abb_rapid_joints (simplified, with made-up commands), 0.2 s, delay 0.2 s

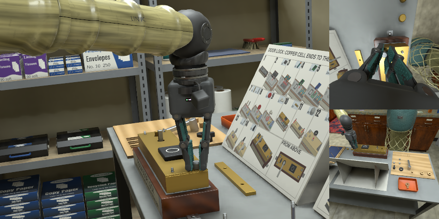R joints 110 67 66 113 -85 -81 151, 662 -378 103, 0 0 -100, -96 28 0, 13. Torso joints 643. Camera 509 -1206 381, 12 97 -21, 99 -14 -8
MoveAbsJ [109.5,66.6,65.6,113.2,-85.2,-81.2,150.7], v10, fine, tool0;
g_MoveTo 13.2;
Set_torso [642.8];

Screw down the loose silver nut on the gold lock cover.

MoveAbsJ [109.6,66.6,65.6,113.3,-85.4,-81.1,133.8], v10, fine, tool0;
g_MoveTo 28.2;
